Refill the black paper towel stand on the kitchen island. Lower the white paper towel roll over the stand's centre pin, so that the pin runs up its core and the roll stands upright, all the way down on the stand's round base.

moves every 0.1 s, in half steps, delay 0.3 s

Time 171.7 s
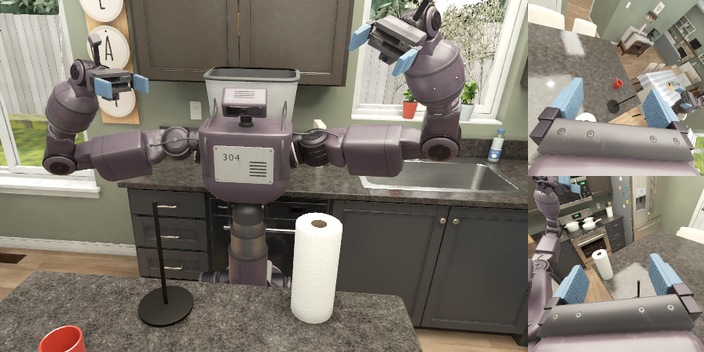C522 R413532471580510441440499420094e332598522 L550508430431531435428460557094e622567484

hold
L493512497503498498500
L486530493507496493484
L473556489513492487500
L464578486519488482469
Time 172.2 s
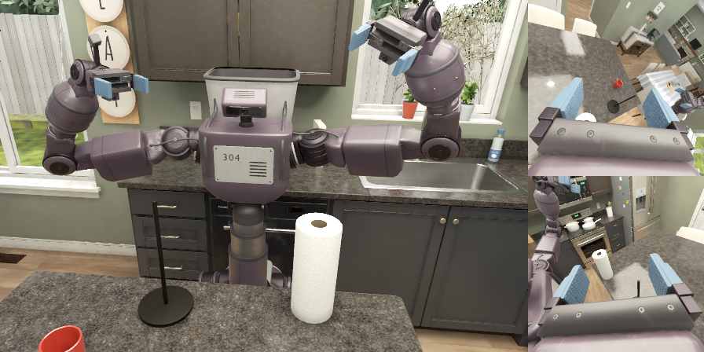C522 R413532471580510441440499420094e332598522 L550509430432532434428460556094e622567484

L458592488521486478500
L460600491522486475473
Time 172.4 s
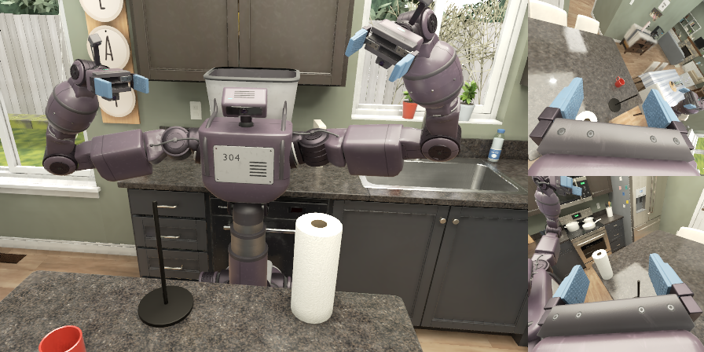C522 R413532471580510441440499420094e332598522 L548514429435538434424461553089e622567484

L463604496524484474500
L467606501522484473482
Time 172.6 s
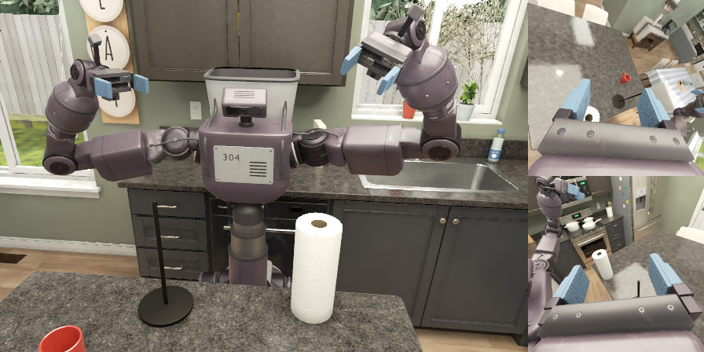C522 R413532471580510441440499420094e332598522 L543523427441548434419463546063e621566484

L471608507521484474500
L477610513521484474482
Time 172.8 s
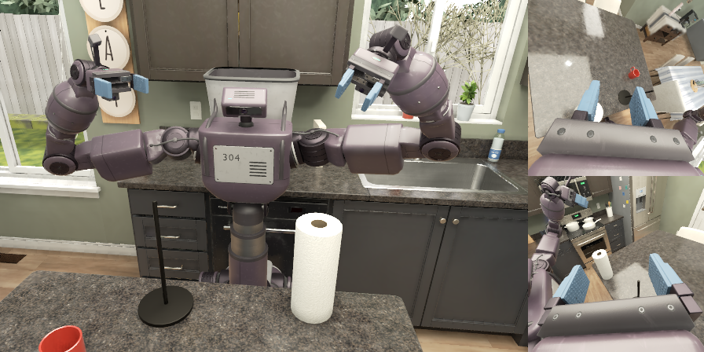C522 R413532471580510441440499420094e332598522 L539534427450558436413467538047e621566483

L485612517518484473500
L489612520515486475483
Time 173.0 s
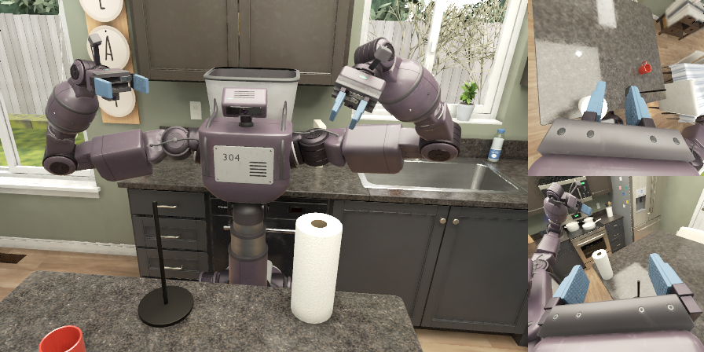C522 R413532471580510441440499420094e332598522 L536545427460567438409473531031e620566481

L493612522513486479500
L497610524511488480500
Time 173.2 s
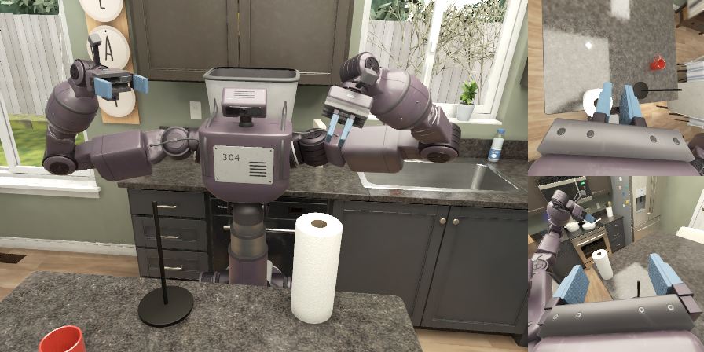C522 R413532471580510441440499420094e332598522 L534557429470575440405480523015e619567480

L501606523509490482500
L503600522508492483500
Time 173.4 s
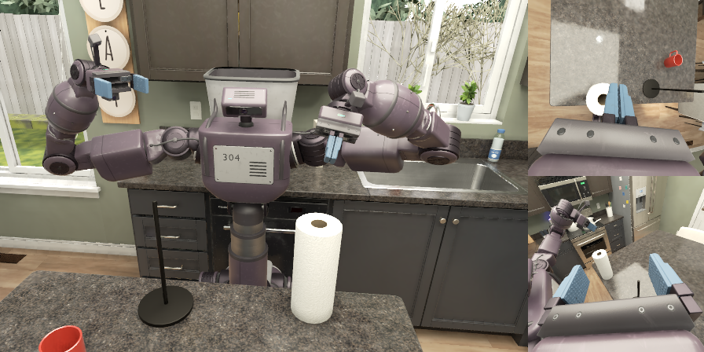C522 R413532471580510441440499420094e332598522 L534569431479579443402487518000e619569479

L502584518507492486500
L502562513
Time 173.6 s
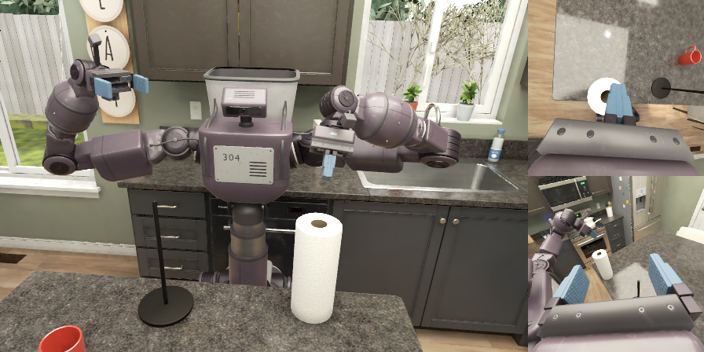C522 R413532471580510441440499420094e332598522 L534580433487582445401493514000e619572478

L503538508502498496500
L503518505
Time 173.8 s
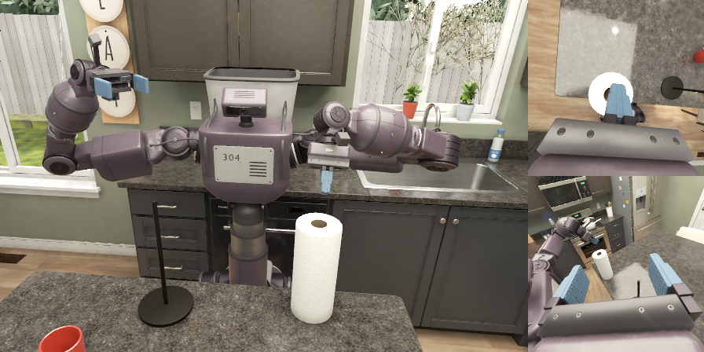C522 R413532471580510441440499420094e332598522 L534590435493584446401498510000e619574477

hold
hold
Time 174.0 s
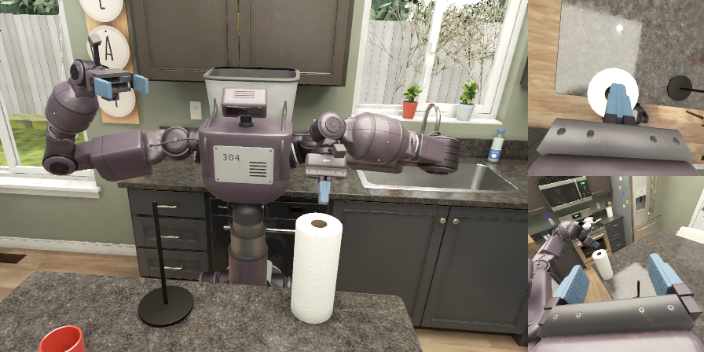C522 R413532471580510441440499420094e332598522 L534594436494585447400499510000e619576477

L499500498
hold
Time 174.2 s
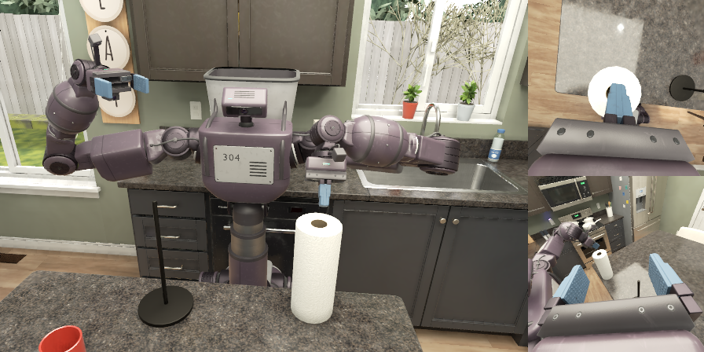C522 R413532471580510441440499420094e332598522 L534595436495585447400500510000e619576477

L500500500
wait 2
L497508499
L494522499
L494538499502500499500
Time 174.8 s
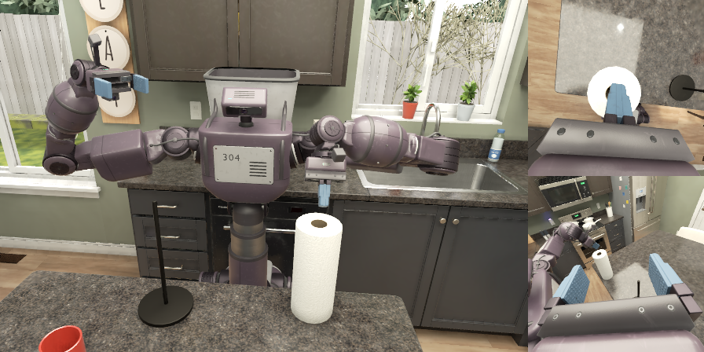C522 R413532471580510441440499420094e332598522 L534595436495585447400500510000e619576477

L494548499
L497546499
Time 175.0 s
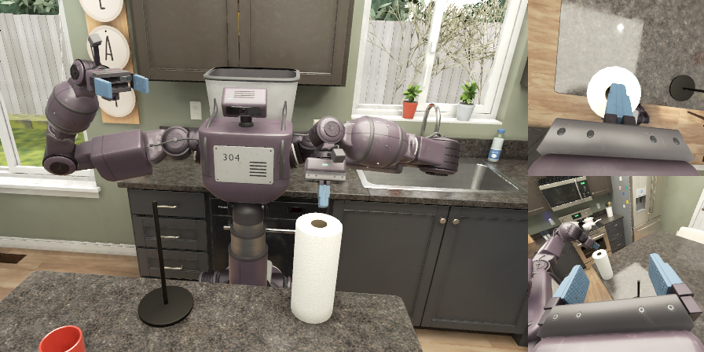C522 R413532471580510441440499420094e332598522 L534597436495585447400500510000e619577477

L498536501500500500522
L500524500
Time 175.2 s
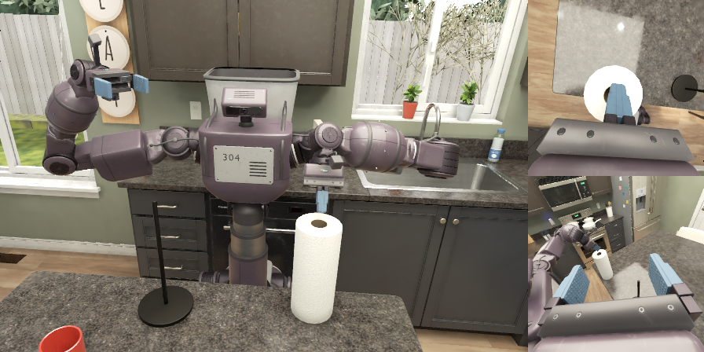C522 R413532471580510441440499420094e332598522 L533602436495585448400500509000e619580476

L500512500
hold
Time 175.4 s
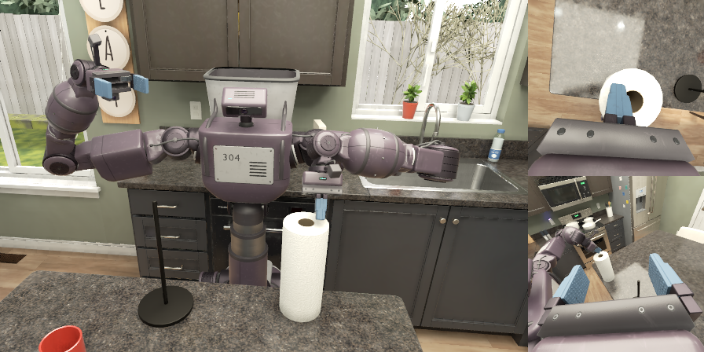C522 R413532471580510441440499420094e332598522 L533606436495585448400500509000e619582476

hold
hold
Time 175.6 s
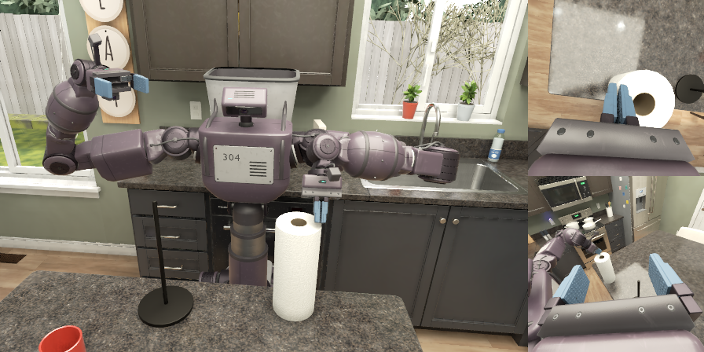C522 R413532471580510441440498420094e332598522 L533606436495585447400500509019e619582476

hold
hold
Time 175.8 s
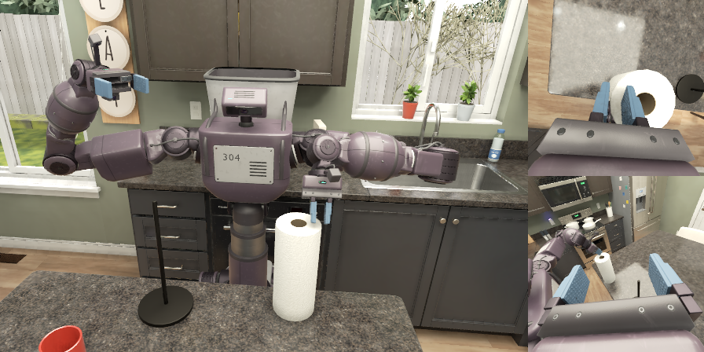C522 R413532471580510441440499420094e332598522 L533607436495585448400500510022e619582476

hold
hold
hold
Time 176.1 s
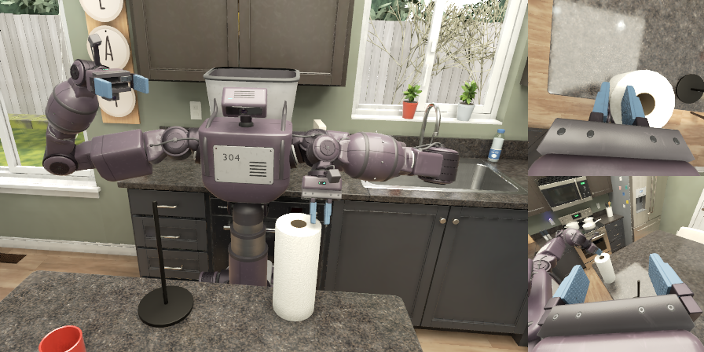C522 R413532471580510441440499420094e332598522 L533607436495585448400500510022e619582476

hold
L499488498
L496474501500500500478
L482458502
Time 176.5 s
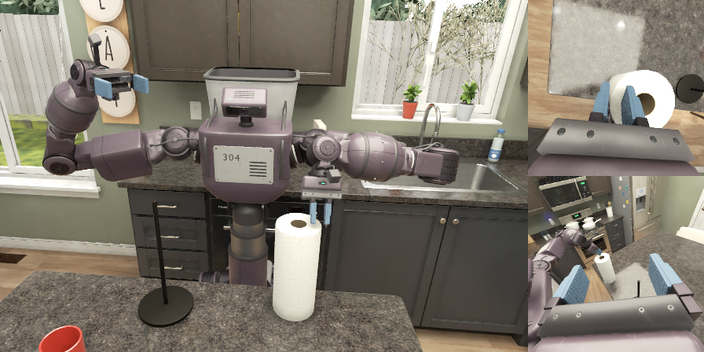C522 R413532471580510441440499420094e332598522 L533607436495585448400500509022e619582476

L466452506e467478462
L454464507
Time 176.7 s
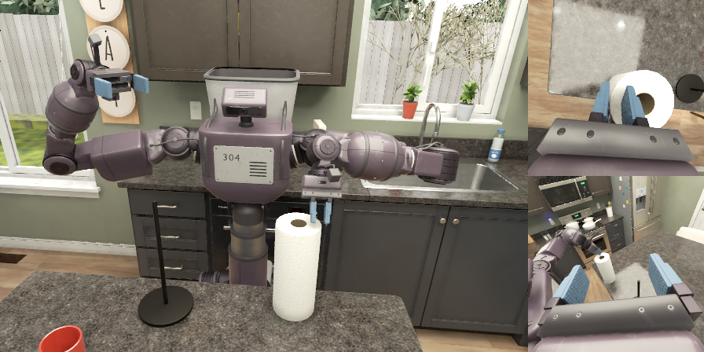C522 R413532471580510441440499420094e332598522 L533606436495585448400500509022e619582476

L451480507
L460494505
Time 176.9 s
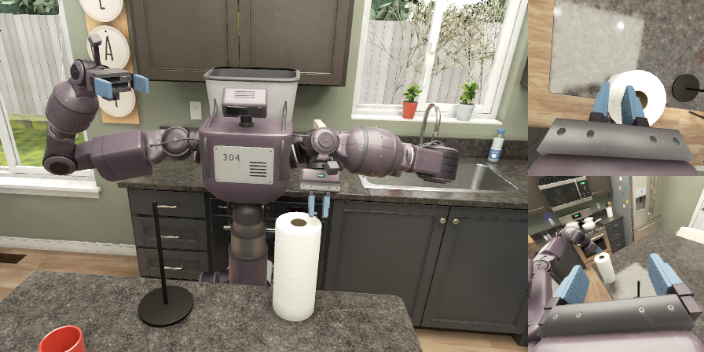C522 R414532471580510441440498420094e332598522 L529600437495585448400500510015e616579472

L473498504
L485500503
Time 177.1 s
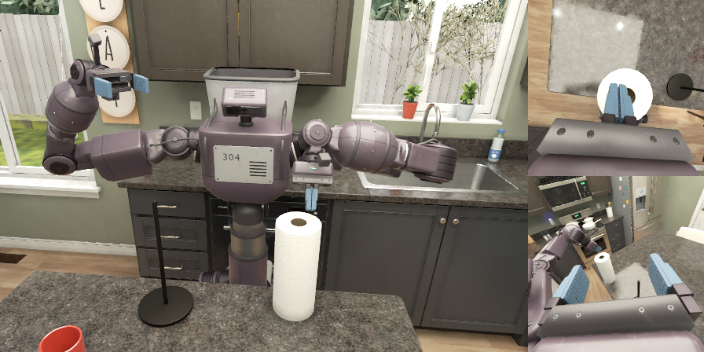C522 R413532471580510441440499420094e332598522 L524597438495585448400500509000e611579466

hold
L497502499
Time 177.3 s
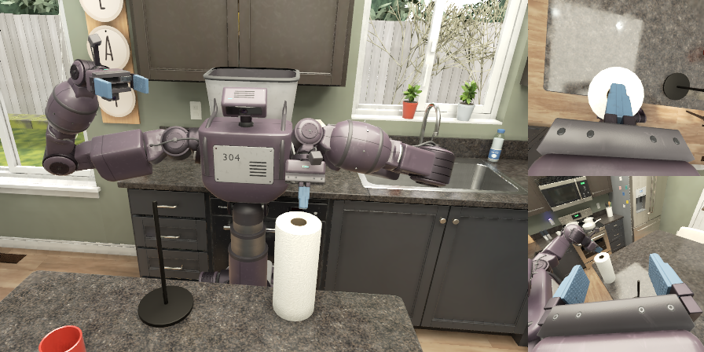C522 R413532471580510441440499420094e332598522 L521597438495585448400500509000e608579463

hold
hold
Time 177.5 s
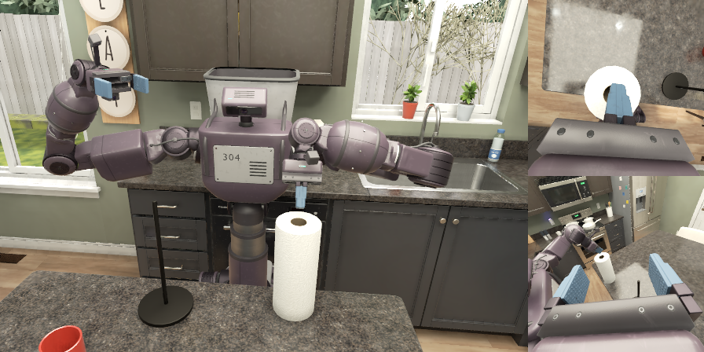C522 R413532471580510441440499420094e332598522 L520597438495585448400500509000e607579462

hold
L500510500
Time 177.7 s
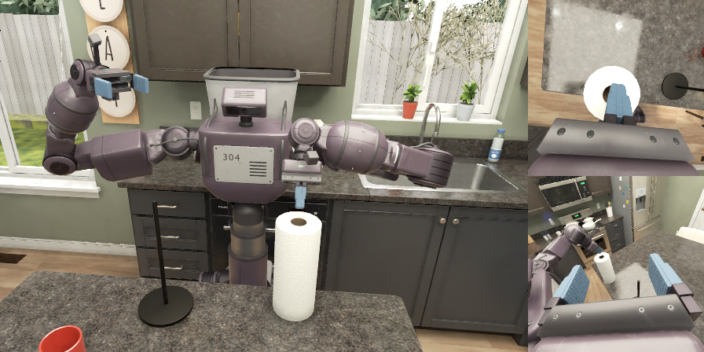C522 R413532471580510441440499420094e332598522 L520597438495585448400500509000e607579462

L502524499
L502536499
L500540500
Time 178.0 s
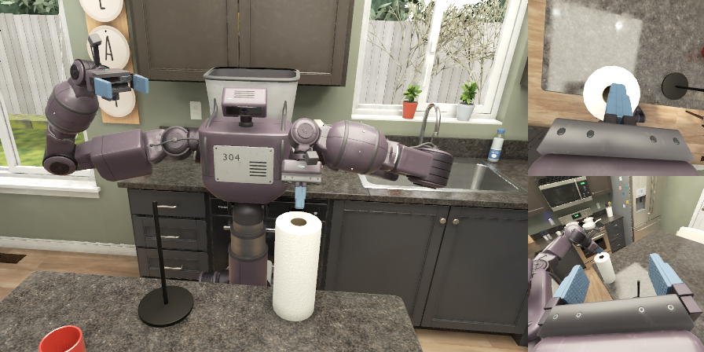C522 R413532471580510441440499420094e332598522 L520598438495585447400500509000e607579462

L500534500
L500524500500500500522
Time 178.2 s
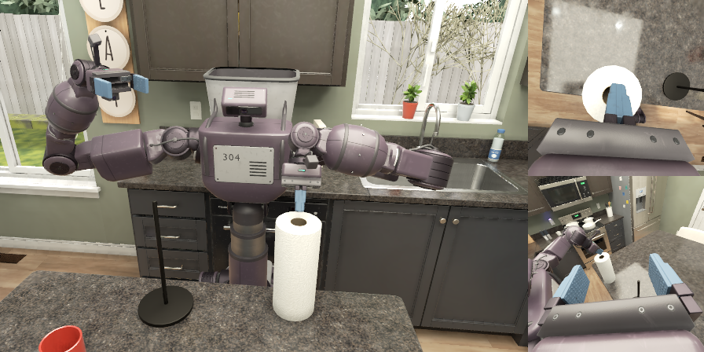C522 R413532471580510441440499420094e332598522 L520601438495585448400500509000e607581463

L500516500
hold
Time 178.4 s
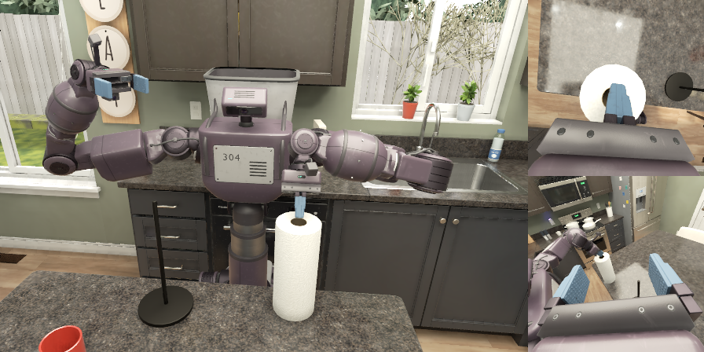C522 R413532471580510441440499420094e332598522 L520605438495585448400500509000e608584463

L500502500
hold
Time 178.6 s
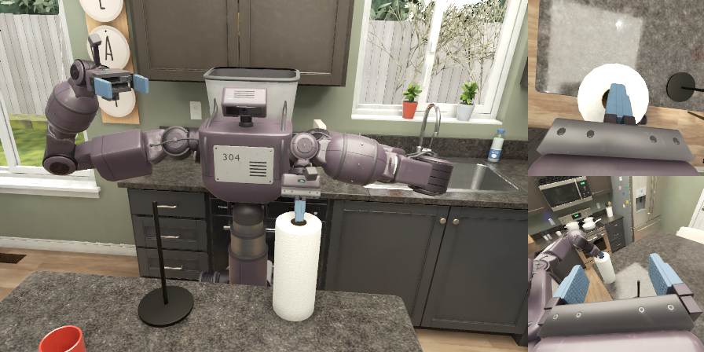C522 R413532471580510441440499420094e332598522 L520607438495585448400500509000e608585463

hold
hold
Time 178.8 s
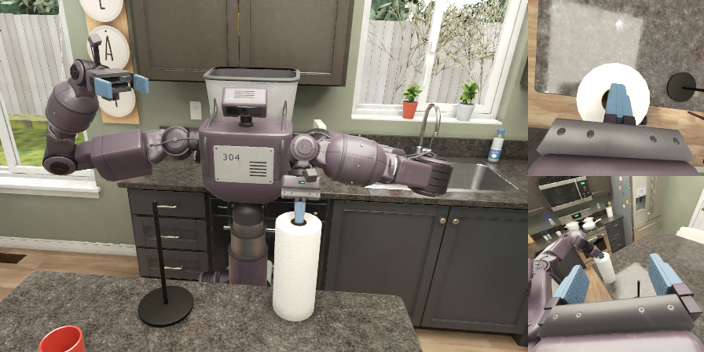C522 R413532471580510441440499420094e332598522 L520607438495585448400500509010e608585463

hold
hold
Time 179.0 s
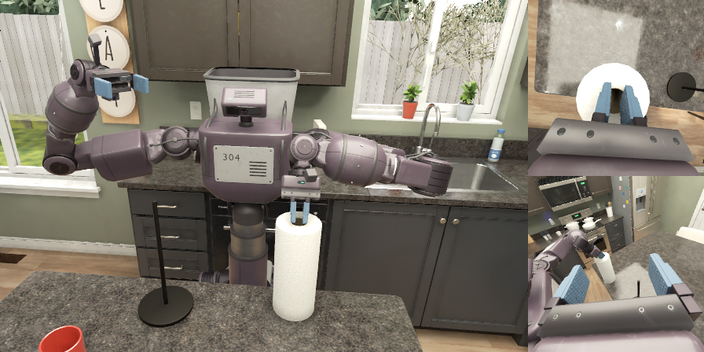C522 R413532471580510441440499420094e332598522 L520607438495585448400500509018e608585463

L498482501
L496462501
L487440499498504501500
L480428499500508500500
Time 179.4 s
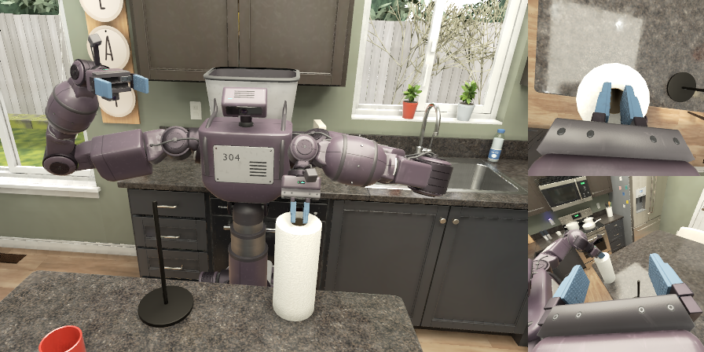C522 R413532471580510441440499420094e332598522 L520607438495585448400500509018e608584463

L470412499500510500500e469448480
L458402499500512500500e464422483
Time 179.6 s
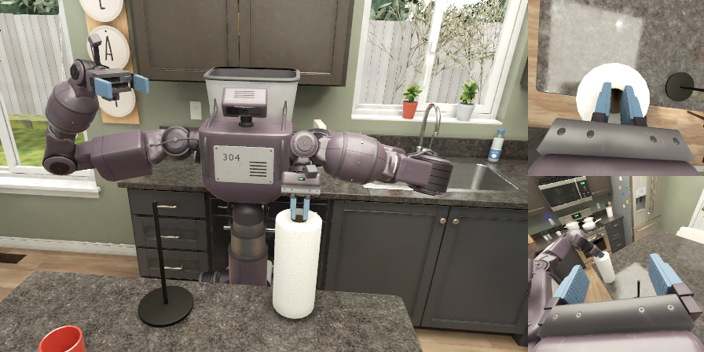C522 R413532471580510441440499420094e332598522 L520602438495585448400500510018e606582462

L450396501497514499500e455414484
L445396501497514499500e452410489
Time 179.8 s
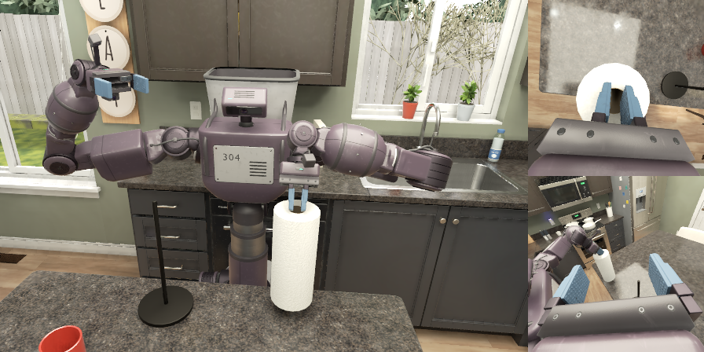C522 R413532471580510441440499420094e332598522 L517594438493585448401500513018e603577459

L441400499498514501500e448422487
L437404497500514500500e443424491
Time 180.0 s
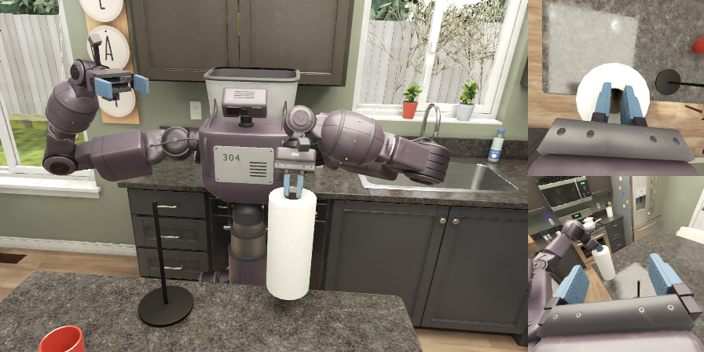C522 R413532471580510441440499420094e332598522 L513584437491585448402500518018e599567458

L433406497500514500500e441424494
L431404501498514501500
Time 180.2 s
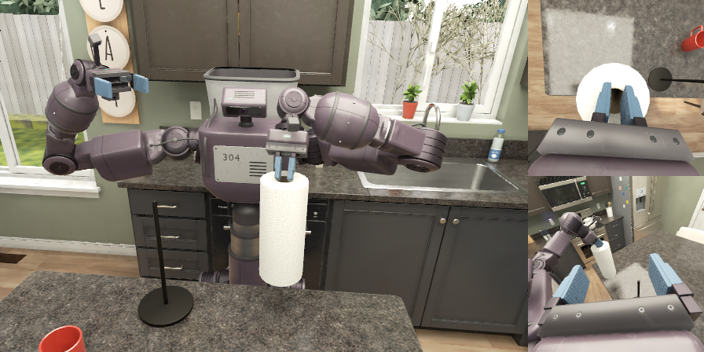C522 R413532471580510441440499420094e332598522 L507573438489585448403501522018e593559456

L429410502498514501500
L425414496498514501500e429436502
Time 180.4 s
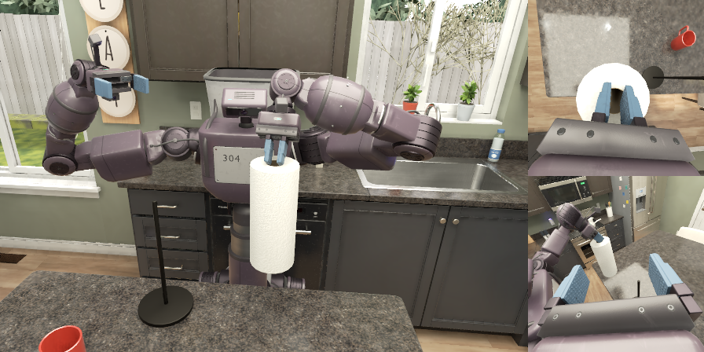C522 R413532471580510441440499420094e332598522 L500563437486585450404501528018e587551456

L422416495498514501500e429434510
L421414501498514501500e422444507
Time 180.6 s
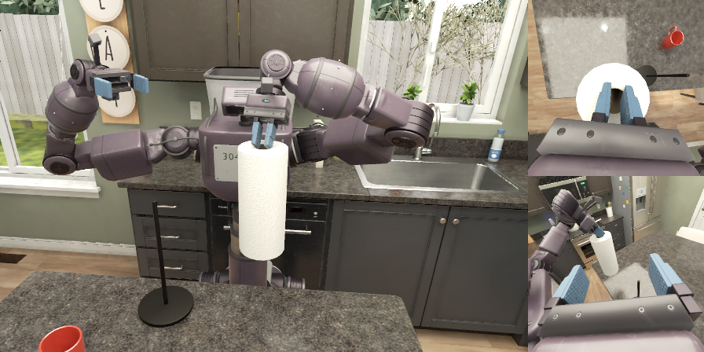C522 R413532471580510441441498420094e332598522 L493553438483585450405501532018e579545454

L415418503498514501500
L411426498498514501500
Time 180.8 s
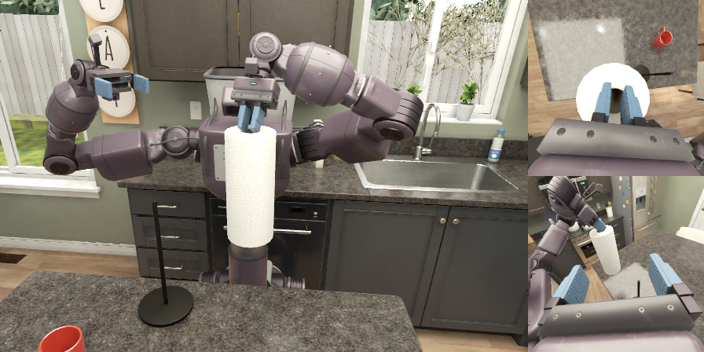C522 R413532470580511441440499420094e332598522 L485545436481585451407501537018e571538455

L407434495500514500500
L404438498500514500500
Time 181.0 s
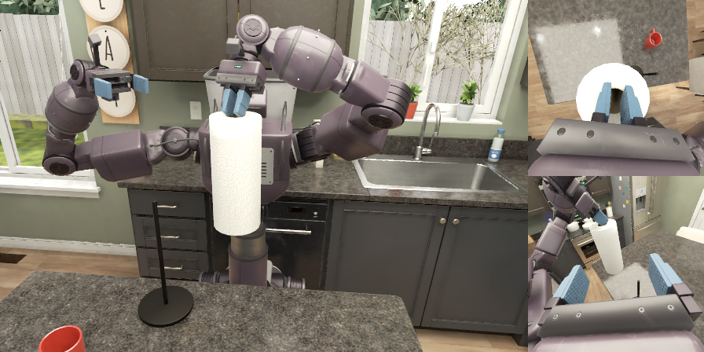C522 R413532471580510441440499420094e332598522 L479538437479585452409501541018e567535455

L399444501498514501500
L396454500498514501500
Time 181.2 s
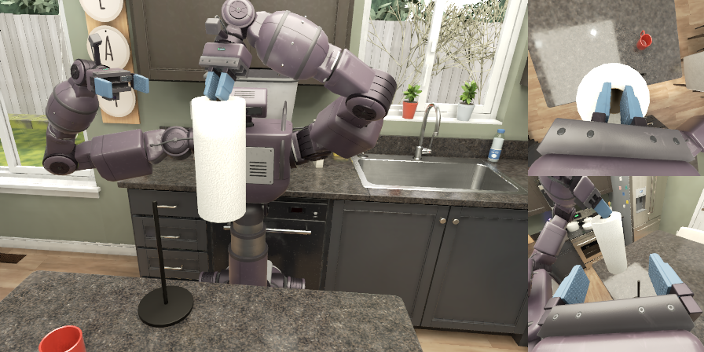C522 R413532471580510441440499420094e332598522 L467528436476585453412500547018e552529456

L397470498498514501500
L400486495498512501500
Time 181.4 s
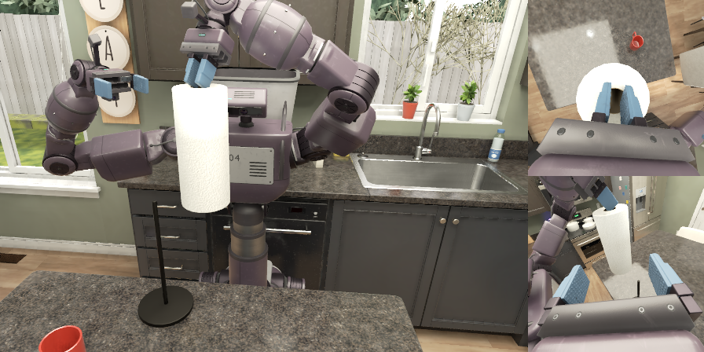C522 R413532471580510441440499420094e332598522 L457522436474585455414501551018e541526458

L418498497498508501500
L442504501
